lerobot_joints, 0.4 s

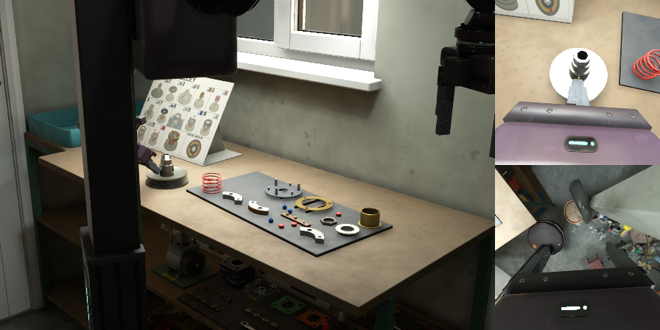R joints 147 4 125 116 31 36 149, 343 -495 1227, 0 0 -100, 0 -100 0, 110. L joints -28 4 80 64 -56 -7 -6, 98 615 851, 63 32 -71, 46 -89 0, 0. Torso joints 940. Base. Camera -236 -1201 1466, 31 90 -31, 94 -33 0
{"right_j1.pos": 146.6, "right_j2.pos": 4.3, "right_j3.pos": 125.2, "right_j4.pos": 115.8, "right_j5.pos": 30.9, "right_j6.pos": 36.1, "right_j7.pos": 148.5, "right_grip.pos": 100, "left_j1.pos": -27.6, "left_j2.pos": 4.2, "left_j3.pos": 80.4, "left_j4.pos": 63.8, "left_j5.pos": -56.3, "left_j6.pos": -7.3, "left_j7.pos": -5.9, "left_grip.pos": 0, "t1.pos": 939.9, "forward.pos": 0.0, "left.pos": 0.0, "turn_left.pos": 0.0}

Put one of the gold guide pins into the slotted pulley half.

{"right_j1.pos": 146.6, "right_j2.pos": 4.3, "right_j3.pos": 125.2, "right_j4.pos": 115.8, "right_j5.pos": 30.9, "right_j6.pos": 36.1, "right_j7.pos": 148.5, "right_grip.pos": 100, "left_j1.pos": -27.3, "left_j2.pos": 4.5, "left_j3.pos": 80.2, "left_j4.pos": 63.7, "left_j5.pos": -56.0, "left_j6.pos": -7.5, "left_j7.pos": -5.8, "left_grip.pos": 0, "t1.pos": 939.9, "forward.pos": 0.0, "left.pos": -0.1, "turn_left.pos": 0.0}
